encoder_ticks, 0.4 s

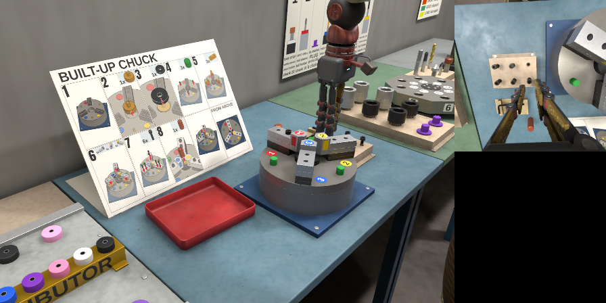R joints -8 15 36 97 1 33 -5, 544 76 99, 0 1 -100, -22 98 1, 24. Torso joints 205. Camera -93 780 507, 75 -47 -47, -53 -85 1
1955,2213,2456,3148,2057,2422,1992,24,205

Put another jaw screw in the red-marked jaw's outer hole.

1954,2222,2462,3144,2049,2408,1996,24,205
